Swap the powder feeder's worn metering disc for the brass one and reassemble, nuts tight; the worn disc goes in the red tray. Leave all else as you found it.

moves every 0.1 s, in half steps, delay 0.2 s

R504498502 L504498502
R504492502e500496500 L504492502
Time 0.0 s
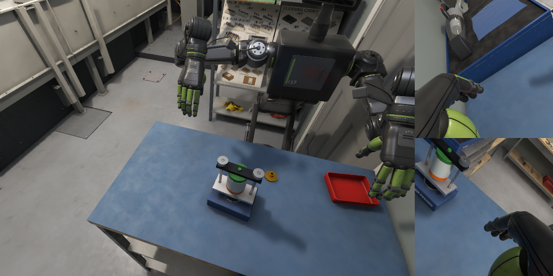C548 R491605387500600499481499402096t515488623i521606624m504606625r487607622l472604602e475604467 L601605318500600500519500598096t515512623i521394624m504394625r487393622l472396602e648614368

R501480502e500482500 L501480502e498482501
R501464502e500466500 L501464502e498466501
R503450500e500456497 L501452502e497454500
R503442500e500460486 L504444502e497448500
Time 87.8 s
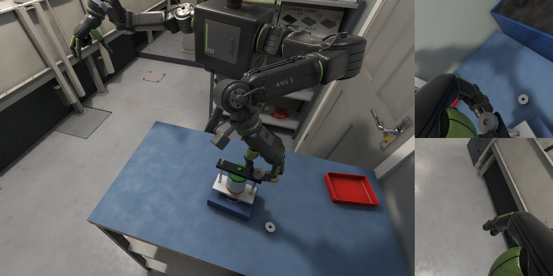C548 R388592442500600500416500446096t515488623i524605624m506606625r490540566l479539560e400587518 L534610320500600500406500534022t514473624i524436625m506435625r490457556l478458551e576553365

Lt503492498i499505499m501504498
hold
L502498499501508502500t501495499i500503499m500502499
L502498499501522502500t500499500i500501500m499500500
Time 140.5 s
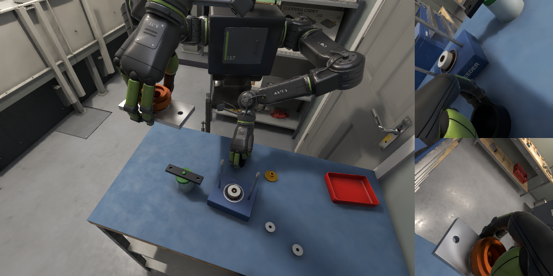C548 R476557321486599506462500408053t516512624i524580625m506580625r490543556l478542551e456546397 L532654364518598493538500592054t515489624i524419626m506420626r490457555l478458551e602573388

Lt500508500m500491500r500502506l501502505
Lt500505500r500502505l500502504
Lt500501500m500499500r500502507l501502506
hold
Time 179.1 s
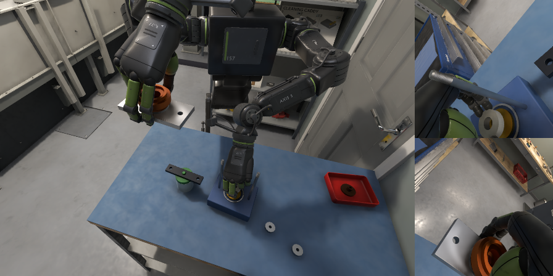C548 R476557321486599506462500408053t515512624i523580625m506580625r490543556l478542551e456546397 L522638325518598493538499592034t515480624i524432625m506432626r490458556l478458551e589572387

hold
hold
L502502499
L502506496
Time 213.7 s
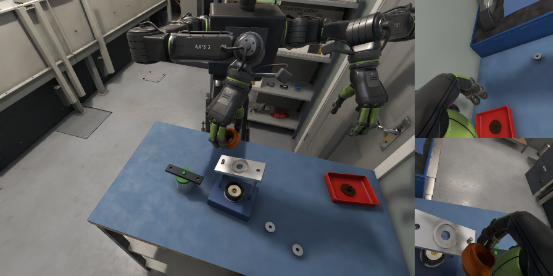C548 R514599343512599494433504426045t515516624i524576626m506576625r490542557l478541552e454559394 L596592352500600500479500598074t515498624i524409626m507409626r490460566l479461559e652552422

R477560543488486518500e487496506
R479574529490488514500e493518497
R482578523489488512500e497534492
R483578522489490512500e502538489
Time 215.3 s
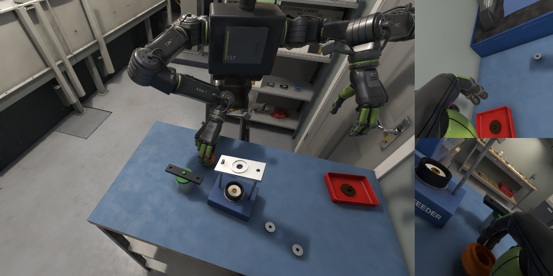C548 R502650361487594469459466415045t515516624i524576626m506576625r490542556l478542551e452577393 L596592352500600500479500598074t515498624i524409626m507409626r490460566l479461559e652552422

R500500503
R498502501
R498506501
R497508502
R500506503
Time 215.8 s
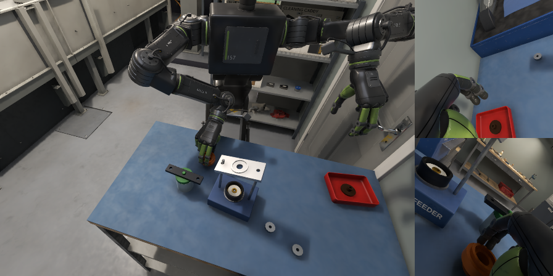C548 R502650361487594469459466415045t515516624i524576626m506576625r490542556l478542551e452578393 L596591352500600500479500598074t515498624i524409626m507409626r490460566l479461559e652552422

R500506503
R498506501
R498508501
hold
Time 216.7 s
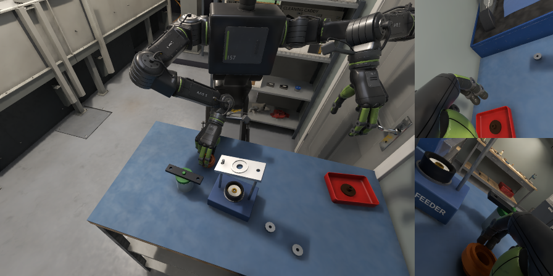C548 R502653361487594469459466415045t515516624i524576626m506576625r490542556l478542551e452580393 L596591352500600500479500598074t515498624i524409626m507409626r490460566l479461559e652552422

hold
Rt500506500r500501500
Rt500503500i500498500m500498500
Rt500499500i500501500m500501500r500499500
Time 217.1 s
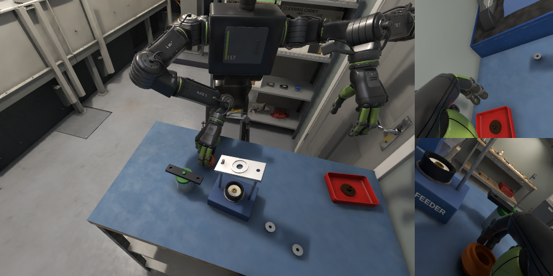C548 R502653361487594469459466415045t515516624i524576626m506576625r490542556l478542551e452580393 L596592352500600500479500598074t515498624i524409626m507409626r490460566l479461559e652552422

Rt500498500i500503500m500503500r500499500
R497498502t500496500i500505500m500505500
Rt500486500i500515500m500514500r500499504l500499503
Rt500484500i500512500m500512500
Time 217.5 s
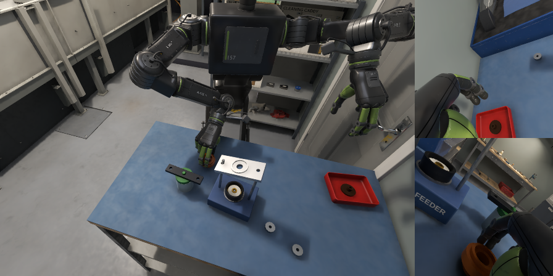C548 R502653361487594469459466415048t515515624i524577626m506577625r490542556l478542551e452580393 L596592352500600500479500598074t515498624i524409626m507409626r490460566l479461559e652552422

Rt499483499r500499507l501498506
R501502504500500500500t499484499m500502500
Rt499485499r500499504l500500503
Rt499486499r500500502l500500502
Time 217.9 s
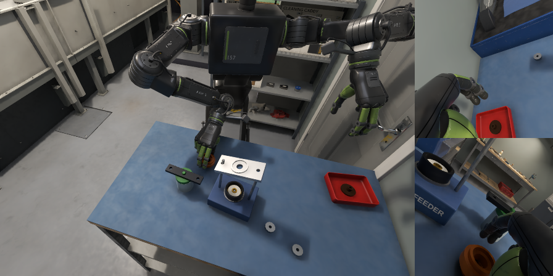C548 R501652361487594469459466415067t516508625i524590626m507590625r490541560l478540554e452580393 L596591352500600500479500598074t515498624i524409626m507409626r490460566l479461559e652552422

R499504506t500486498r500500502l500500502
R500504507t500486498r500500502 L497498502
R500502507t500486497 L475498496500504500500
L448496488499512498500
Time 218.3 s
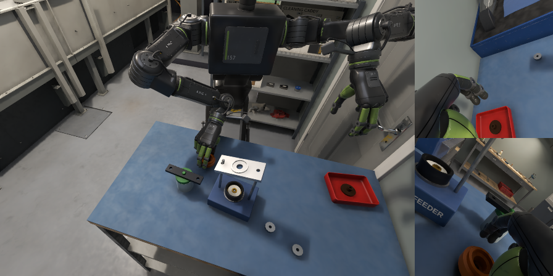C548 R501652361487594469458466416071t515504625i524591626m507590626r490540564l478540558e452579393 L596592352500600500479500598074t515498624i524409626m507409626r490460566l479461559e652552422

R498500504 L420496480499518498500
R500498503 L401496474499520498500
R500482503t499495499 L394498472500522497500e428480443
R498464504t500500499 L394498472499522498500
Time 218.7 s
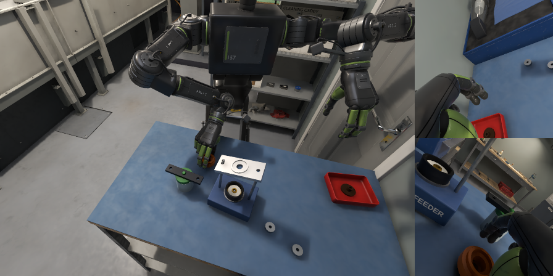C548 R502652361487594469459466415079t515496624i524591626m507590626r490540566l478539559e452579393 L586591349501600500487500599074t515498624i524409626m507409626r490460566l479461559e646550416

R496452508t500509502 L394496475499522498500
R493450510502500499500t500511502 L394496475499522498500
R473450517508498497500e456458524 L396496473499522498500e416498457
R447450525515496494500e423450544 L397498472499522498500e417498466
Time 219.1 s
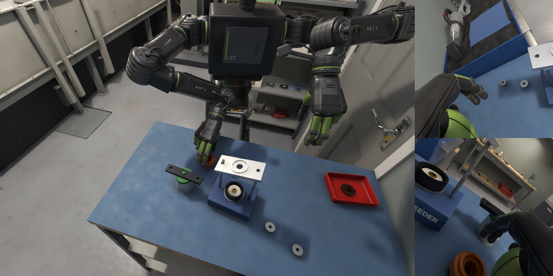C548 R501646362487594469459466415082t515494623i524591626m507590626r490540566l478539559e450576393 L563591342503600500504500600074t515498624i524409626m507409626r490460566l479461559e630547404

R428448534520494493500t500502500e398450570 L396498473497522500500e414504468
R422448538523492491500e390458590 L394498475497522500500e409510471
R422446538523492491500e392468608 L399504475499522498500e409516476
R423446537523494491500e404480617 L411514477499522498500e416522481
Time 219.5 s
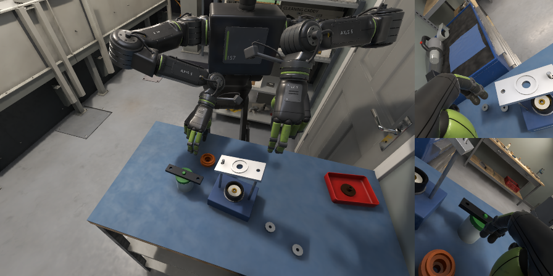C548 R491635367491597478460476411073t515503625i524591626m507590626r490540566l478539559e435566403 L540591335504600499520500598074t515498624i524409626m507409626r490460566l479461559e611547396

R432452536520494491500e422494611 L431532482497516500500e434532486
R445458529517494493500 L453550489498512501500e456534487
R468472517512496496500 L471556494498508501500
L479552495498506501500
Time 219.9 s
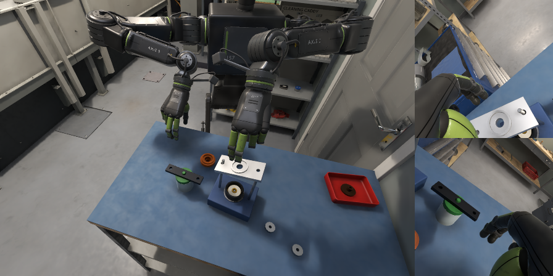C548 R474625376499600494464495407072t515503624i524591626m507590626r490540566l478539559e414562427 L519595330506600499535499594074t515498624i524409626m507409626r490460566l479461559e593551391

R501498502 L490534497498504501500
hold
L501498504
hold
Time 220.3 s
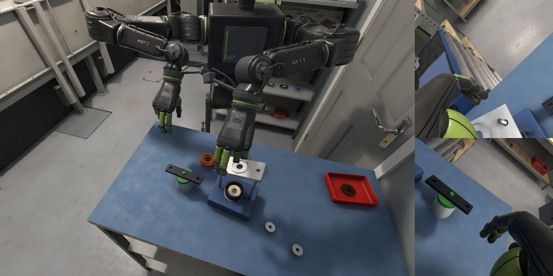C548 R470621378501600500466500406072t515503624i524591626m507590626r490540566l478539559e410562435 L514606329505600498540500592074t515498624i524409626m507409626r490460566l479461559e589557389

hold
hold
R504498502
R508498501 L507498500
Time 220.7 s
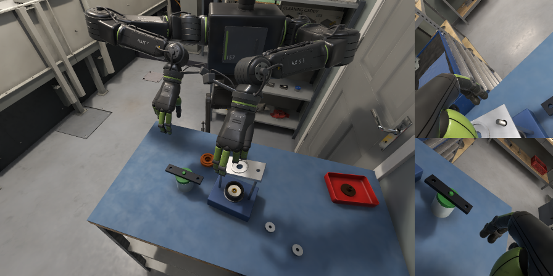C548 R470621378501600500466500406072t515503624i524591626m507590626r490540566l478539559e410562435 L514606329505600497540500592074t515498624i524409626m507409626r490460566l479461559e589557389

hold
hold
hold
L503514505t500497500i499503500m500502500
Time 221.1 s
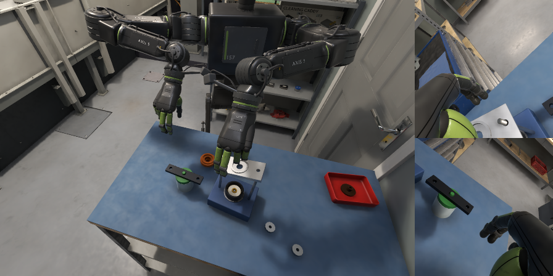C548 R471621378501600500466500406072t515503624i524591626m507590626r490540566l478539559e410562434 L514606328505600497540500592074t515498624i524409626m507409626r490460566l479461559e590558389

L505530507499498498500t500488500i499505500m500505499r500500499
L505534504t500498500i500502500m500502500r500499500
L504526502t501483499i500508500m500509499r500500499l500500499
L504514502t500504500i500499500m500499500r500500501l500500501
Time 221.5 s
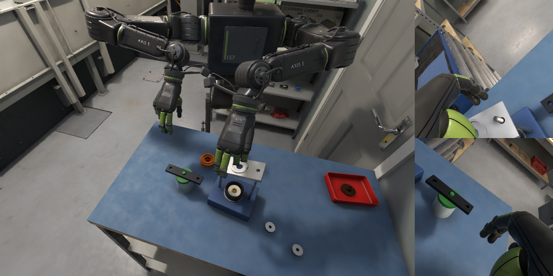C548 R471621378501600500466500406072t515503624i524591626m507590626r490540566l478539559e410562434 L514609329506600497539500592068t515494624i524411626m507411625r490460566l479461559e590559389

hold
Lt500508500l500500501
Lt500504500
Lt500494500i500505500m500506500
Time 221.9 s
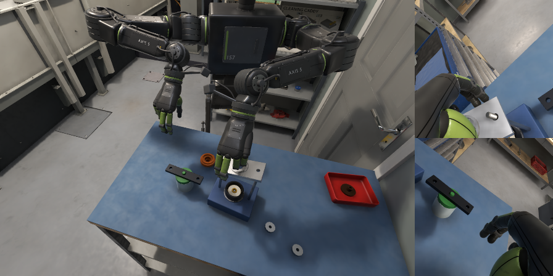C548 R471621378501600500466500406072t515503624i524591626m507590626r490540566l478539559e410562434 L515613329506600497539500592063t515491625i524413626m507414625r490460566l479461560e590561389

Lt500488500i500511500m500512500
Lt500488500i500511500m500512500
Lt500495500m500506500
Lt500488499i500503500m499505499r500500498l500500498
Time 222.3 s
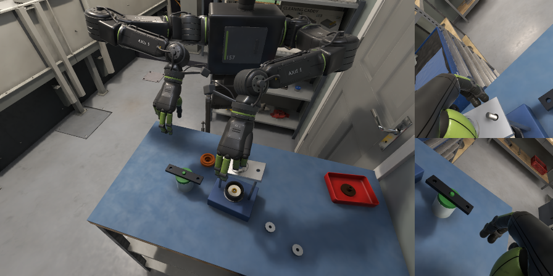C548 R471621378501600500466500406072t515503624i524591626m507590626r490540566l478539559e410562434 L515613329506600497539500592058t515490625i523417626m507417625r490460566l479461560e590561389

Lt502473495i499510499m499511497r500500497l501500497
Lt503462490i498516497m499517495
Lr500500497l501499497
Lt503462489i499520496m500521494r500500497
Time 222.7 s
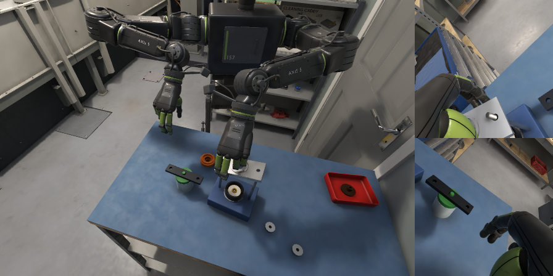C548 R471621378501600500466500406072t515503624i524591626m507590626r490540566l478539559e410562434 L515613329506600497539500592053t515487624i524419626m506419625r490460564l479461558e590561389

Ll501500498
Lr500500497l500500498
Ll500500498
L502496503501500502500
L504494502501500504500r500499497l500499498
L504492502502500506500
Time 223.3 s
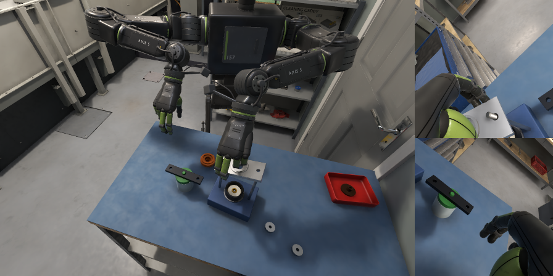C548 R471621378501600500466500406072t515503624i524591626m507590626r490540566l478539559e410562434 L515613329506600497539500592052t515486624i524420625m507419625r490460560l479460554e590561389

L504490502502500506500
L504490502502500506500r500499499l500499499
L504488502502500506500
L504486502502502506500
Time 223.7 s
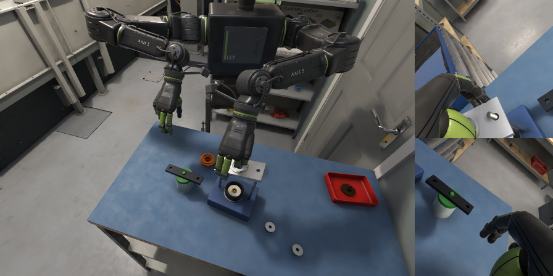C548 R471621378501600500466500406072t515503624i524591626m507590626r490540566l478539559e410562434 L515613329503600499539500592052t516486624i524420625m507419625r490459557l479459552e592562389

L504484502502500506500r499499499l500499499
R502496503 L504484502502500506500
L504482502502500506500
L502480503502500506500
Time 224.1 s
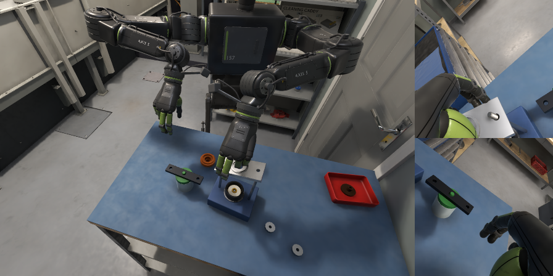C548 R471621378501600500466500406072t515503624i524591626m507590626r490540566l478539559e410562434 L515613329499600501539500592052t516486625i524420625m507420625r490458557l478458551e593562388

L502480503502500506500
L504478502502500506500e502490503
L504478502502500506500e502490503
Le498496501
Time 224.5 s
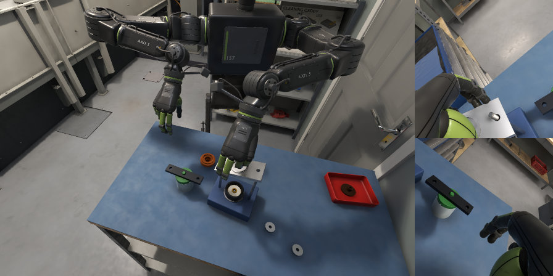C548 R471621378501600500466500406072t515503624i524591626m507590626r490540566l478539559e410562434 L515613329495600503539499592052t516487625i524420625m507420625r490458556l478458551e595563388

hold
L502482503498500501500
Lt502479492i499509498m499518495r500499500
Lt497526508i501489503m500490504r500502507l501503506
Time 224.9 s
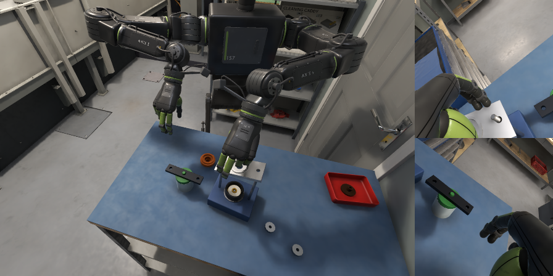C548 R471621378501600500466500406072t515503624i524591626m507590626r490540566l478539559e410562434 L515609328492600502539501592026t516469622i523433623m507425624r490458556l478458551e596561389

Lt497527510m500487506
Lt497526508m500485506
Lm500492503
Lm500492502r500500502l500500502
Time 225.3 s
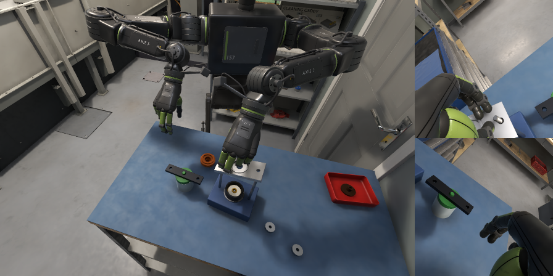C548 R471621378501600500466500406072t515503624i524591626m507590626r490540566l478539559e410562434 L515609329492600503539500592022t516469622i523431625m506433623r490460561l479460555e595562389

Lm500493502
R503496498496496498500t500511500i500490500m500488500 L504502502t500510500i500491500m500483502r500500502
R503492490489490495500 L504494502t500517500i500484500m500474501r500500502l500500502
R505488487484486494500t500511500i500490500m500494500 L504488502m500474499
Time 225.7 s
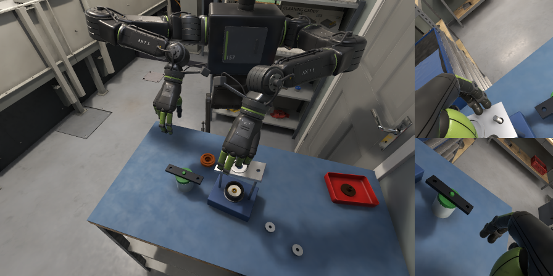C548 R471621378501600500466500406072t515503624i524591626m507590626r490540566l478539559e410562434 L515609329492600503539501592037t515479624i524427625m506428624r490460564l478461558e595561389

R505486487481482494500t500503500i500496500m500497500 L502482503m500492499
R506484484480480492500t500498500i500500499 L507484503499500496500m500504500l501500500
R505484479478478489500t501510499i500494499m500492498r500500499 L514490500496500491500m500508501
R505484477475476488500t500502500i500499500m500499500r499500500 L519496496494500487500
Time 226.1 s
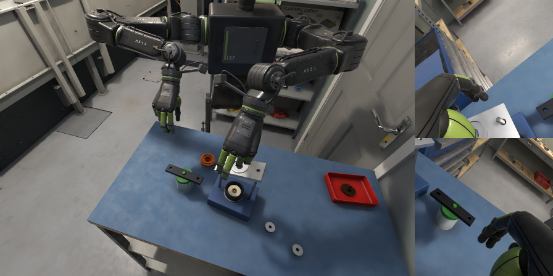C548 R472619374506599490475491404051t515514625i524580626m507581626r490540566l478539559e407565439 L515607328492600503539500592073t514495624i524412625m506402625r490460566l478461560e595560389

R505484477475474488500t501513498i499492499m500494498r500500499l501500499 L521498495492500486500
R505484477475474488500t500496500i500502500m500503501r500500501l500500501 L520496493494500485500
R505482477475474488500 L520496493494500485500
R505484477475474488500 L519496496492500486500
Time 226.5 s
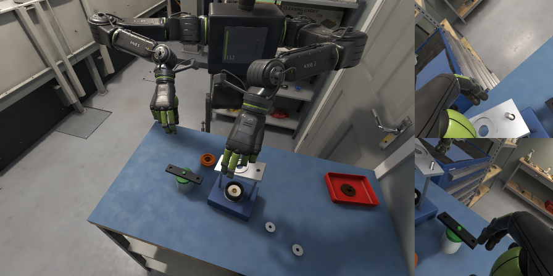C548 R473616369517595475492476403042t515519624i524576625m507576625r490540565l479539559e404571449 L518606327501600499539500592071t515496624i524411625m506410626r490460566l479461560e595558389

R504484475475476488500 L519496496492500486500
R505484477474476487500 L517496496495500489500
R505484477474474487500
R505486477476476490500 L504502502
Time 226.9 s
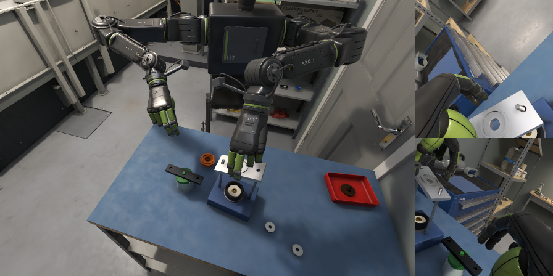C548 R474613362530587462507458410048t515515624i524578625m507578626r490540566l478539560e403575456 L523605325512599494539500592071t515496624i524411625m506410626r490460566l479461560e593556390

R508488480479480491500 L502510503
R510490483481482491500 L502516503
R509492489485486493500 L502512503
R507494493489490495500 L502506503
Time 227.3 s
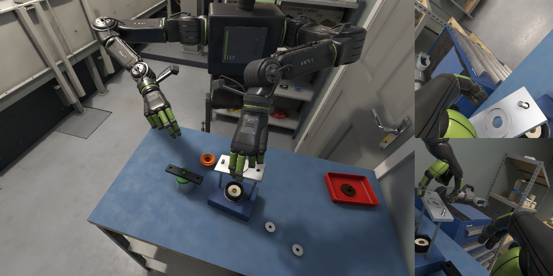C548 R475610356544577453518441421048t515515624i524578625m507578626r490540566l478539560e403576456 L524607325515599493539500592071t515496624i524411625m506410626r490460566l479461560e593557390

R505494497493494497500 L502504503
R506494498493494497500 L502502503
R509492496493494497500 L502502503
R507496495496496498500 L501504502
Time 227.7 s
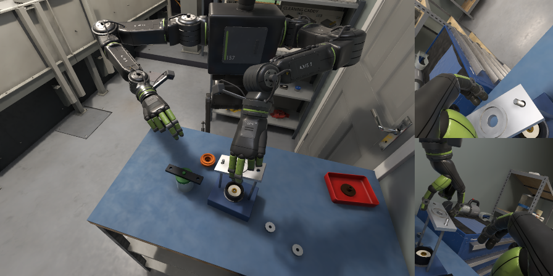C548 R477609354551571452522435428048t515515624i524578625m507578626r490540566l478539560e403578454 L524609325515599493539500592071t515496624i524411625m506410626r490460566l479461560e593558389

R507494495493494497500 L501504502
R509494496493492497500 L502502503
R507496495493494497500 L502502503
R507496493490492497500e510564498 L504506502
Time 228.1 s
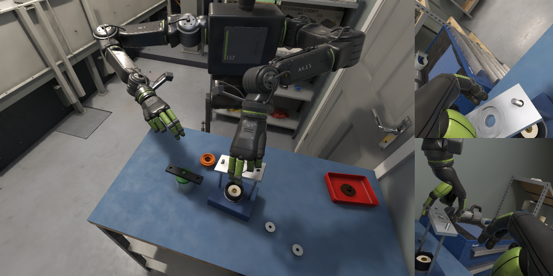C548 R478608353554568451525432431048t515515624i524578625m507578626r490540566l478539560e403582454 L523610325514599493539500592071t515496624i524411625m506410626r490460566l479461560e593558389

R514496485485488493500e523598491 L502512503
R518502480484484492500e536614485 L502516503
R523498477479480491500 L501516502
R528498473476478490500 L501514502
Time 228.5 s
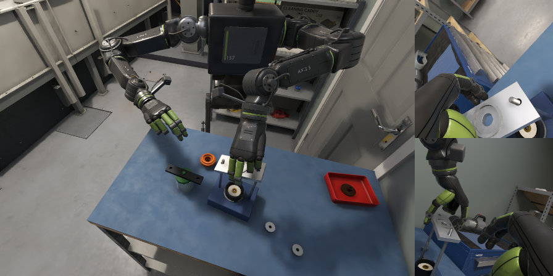C548 R480608350560563451527426438048t515515624i524578625m507578626r490540566l478539560e406596453 L524612325514599493539500592071t515496624i524411625m506410626r490460566l479461560e593559389

R532500473475476488500 L502506503
R535500473475474488500
R536500475476476490500
R535500477479480491500
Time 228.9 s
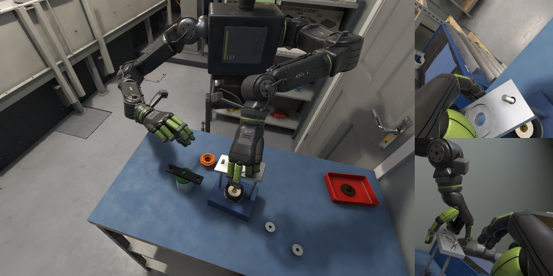C548 R486608344572550452530415457048t515515624i524578625m507578626r490540566l478539560e419620446 L523615325515599494539500592071t515496624i524411625m506410626r490460566l479461560e593561389

R532502480481482491500
R531504481484484494500
R530504484488488496500
R532506487492492496500
